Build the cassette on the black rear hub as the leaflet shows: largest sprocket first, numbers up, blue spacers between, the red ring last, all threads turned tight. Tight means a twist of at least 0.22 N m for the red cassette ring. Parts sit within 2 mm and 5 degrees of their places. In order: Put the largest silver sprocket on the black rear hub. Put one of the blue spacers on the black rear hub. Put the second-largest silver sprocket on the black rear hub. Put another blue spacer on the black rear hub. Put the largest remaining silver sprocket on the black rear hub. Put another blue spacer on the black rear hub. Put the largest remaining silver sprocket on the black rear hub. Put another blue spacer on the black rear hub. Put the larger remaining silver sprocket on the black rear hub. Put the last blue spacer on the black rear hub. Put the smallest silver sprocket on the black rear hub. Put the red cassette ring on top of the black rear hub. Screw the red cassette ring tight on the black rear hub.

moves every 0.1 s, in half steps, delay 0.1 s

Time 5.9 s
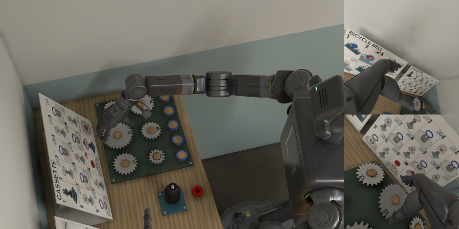C558 R451905483501600501416501446096t515488623i521606624m504606625r487607622l472604602e545866508 L474818362465534587579461547096t515512623i521394624m504394625r487393622l472396602e553860314

R505498495
hold
R507500495
hold
hold
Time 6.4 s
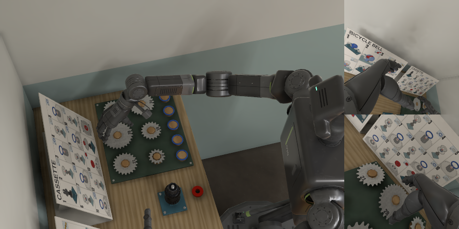C558 R452905483501600501416501446096t515488623i521606624m504606625r487607622l472604602e546867508 L474818362465534587579461547096t515512623i521394624m504394625r487393622l472396602e553860314

hold
Ri500501500
Rt500495498i500507497m500503498r500501499
Rt499487494i500515492m500511494r500507496l500503498
Rt498481488i500521486m500517489r500514492l499509493
Rt499482487i500519486m500516488r500516490l498517486
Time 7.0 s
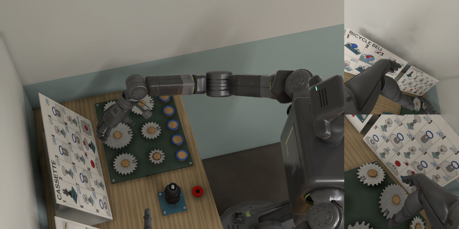C558 R452905483501600501416501446096t514476617i521619618m504617619r487614618l472607601e546867508 L474818362465534587579461547096t515512623i521394624m504394625r487393622l472396602e553860314

Rt500488489i500511489m500510491r500515488l498518484
Rt502495494m500508493
Rt501498497r500507494l499506493
hold
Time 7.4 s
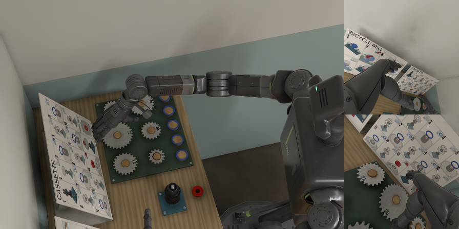C558 R452905483501600501416501446096t515464607i521630607m504629609r487629606l470624584e546867508 L474818362465534587579461547096t515512623i521394624m504394625r487393622l472396602e553860314

R504504499t500504504i500494504m500496504r500496504l501497504
R508514503t500504505i500494505
R511528506m500495504l501496504
R513540506t500501501i500501500m500499500
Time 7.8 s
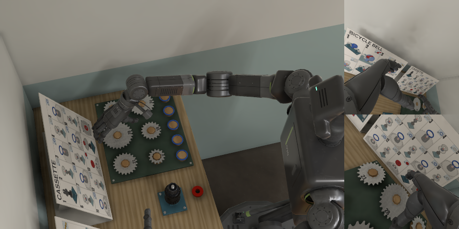C558 R452907483501600501416502446096t515468610i521625611m504626612r487626609l470622588e546867509 L474818362465534587579461547096t515512623i521394624m504394625r487393622l472396602e553860314

R512544504t500504502i500498501m500498501
R508540501t500501501i500499501m500500501
R504534499t500503502i500497502m500499501
R503526496t500498499i500501500l499503498
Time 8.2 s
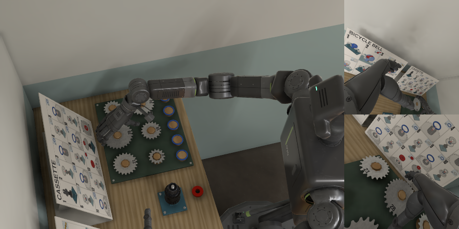C558 R454915485501600500416501446096t515470613i521623613m504624613r487625610l471620588e548870508 L474818362465534587579461547096t515512623i521394624m504394625r487393622l472396602e553860314

R505520497502500500500t500499499i500501499l501499502
Ri500501499l501499502
Rl501499501
hold
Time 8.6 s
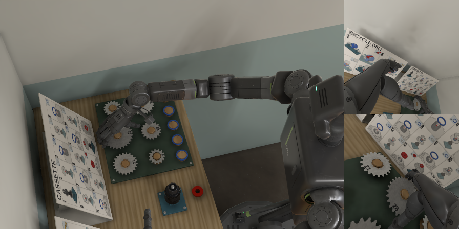C558 R454918485501600501416502446096t515469612i521624612m504624613r487625610l471620590e549871508 L474818362465534587579461547096t515512623i521394624m504394625r487393622l472396602e553860314

Rt500504502i500496503m500496503r500495504l501496504
Rt500508505i500490507m500491507r500490508l501491508
Rt500510507i500489508m500489508r500487509l500488510
Rt500508505i500496503m500488507r500487508l500489508
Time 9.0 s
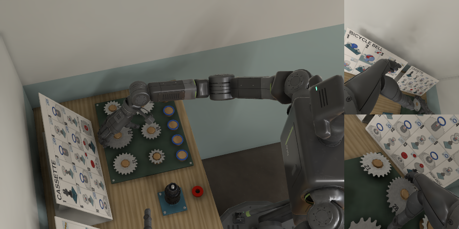C558 R454918485501600501416502446096t515475615i521618617m504618618r487618615l472613596e549871508 L474818362465534587579461547096t515512623i521394624m504394625r487393622l472396602e553860314

Rt500505503i500504497m500491505r500486505l500491506
Rt500504502m500502498r500499500l501491505
Rt500506503m500503497l500492504
Rt500507504r501502499
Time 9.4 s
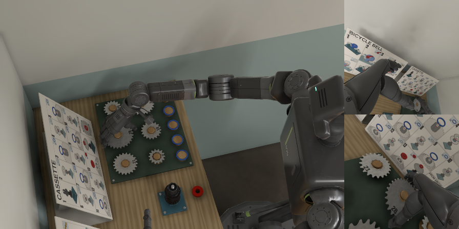C558 R453917484501600501416502446096t515484621i521621615m504615620r487612619l472599605e549871508 L474818362465534587579461547096t515512623i521394624m504394625r487393622l472396602e553860314

Rt500509504l500498501
Rt500510502l500498501
Rt500505502i500497502m500498501l500513492
Rt500511502i500494503m500495501r500497501
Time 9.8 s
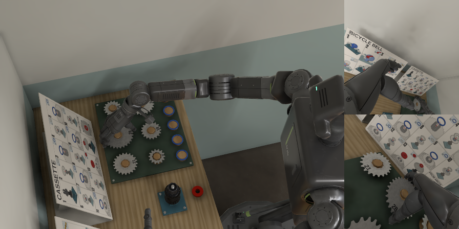C558 R454917485501600501416502446096t516489623i521620615m504617619r487615618l472599605e549871508 L474818362465534587579461547096t515512623i521394624m504394625r487393622l472396602e553860315

Rt499517503i499491504m500492502r500495501
Rt499518503
Rr501495502
Ri500494502
hold
